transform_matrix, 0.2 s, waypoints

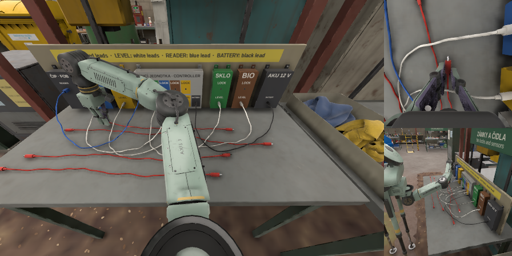R 705 402 40, 1 7 -100, 99 -17 0, 12. Base. Head 0 42. Camera 240 0 409, 74 0 -67, 0 -100 0
matrix: 0.172 0.985 0.013 0.705 0.982 -0.172 0.071 0.402 0.072 0.000 -0.997 0.040; gripper: 0.012
base: 0.000 0.000 0.000
head: 0.001 0.732

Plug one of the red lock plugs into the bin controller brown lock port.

matrix: 0.274 0.962 0.020 0.705 0.959 -0.274 0.070 0.390 0.072 0.000 -0.997 0.083; gripper: 0.000
